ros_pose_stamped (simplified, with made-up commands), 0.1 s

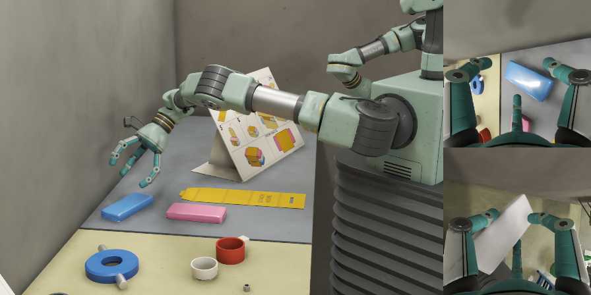R 447 -426 140, -16 -68 -72, -93 -15 35, 62, tips 0 -44 147, 25 14 144, -38 22 146. L 646 441 95, 6 73 -68, 87 -37 -33, 95, tips 0 56 146, 48 -28 147, -48 -27 147. Base. Camera -646 1286 674, 70 -64 -32, -68 -73 -1
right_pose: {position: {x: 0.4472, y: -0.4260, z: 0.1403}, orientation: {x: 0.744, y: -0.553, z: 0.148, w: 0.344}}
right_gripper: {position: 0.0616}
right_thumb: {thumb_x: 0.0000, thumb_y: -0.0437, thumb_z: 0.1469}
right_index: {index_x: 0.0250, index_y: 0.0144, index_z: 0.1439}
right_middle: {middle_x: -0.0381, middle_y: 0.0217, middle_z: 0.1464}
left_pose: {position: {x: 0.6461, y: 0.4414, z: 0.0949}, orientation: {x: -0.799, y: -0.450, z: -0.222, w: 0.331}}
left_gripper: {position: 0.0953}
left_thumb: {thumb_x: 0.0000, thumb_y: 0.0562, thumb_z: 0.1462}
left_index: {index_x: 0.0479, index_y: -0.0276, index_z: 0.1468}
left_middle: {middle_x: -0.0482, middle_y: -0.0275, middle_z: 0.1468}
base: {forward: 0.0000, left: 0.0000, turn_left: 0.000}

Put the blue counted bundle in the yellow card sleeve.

right_pose: {position: {x: 0.4473, y: -0.4259, z: 0.1406}, orientation: {x: 0.744, y: -0.553, z: 0.148, w: 0.344}}
right_gripper: {position: 0.0464}
right_thumb: {thumb_x: 0.0000, thumb_y: -0.0332, thumb_z: 0.1453}
right_index: {index_x: 0.0256, index_y: 0.0149, index_z: 0.1444}
right_middle: {middle_x: -0.0272, middle_y: 0.0093, middle_z: 0.1434}
left_pose: {position: {x: 0.6243, y: 0.4661, z: 0.0906}, orientation: {x: -0.756, y: -0.531, z: -0.168, w: 0.343}}
left_gripper: {position: 0.0955}
left_thumb: {thumb_x: 0.0000, thumb_y: 0.0563, thumb_z: 0.1461}
left_index: {index_x: 0.0483, index_y: -0.0278, index_z: 0.1468}
left_middle: {middle_x: -0.0486, middle_y: -0.0276, middle_z: 0.1468}
base: {forward: -0.0001, left: 0.0001, turn_left: 0.000}
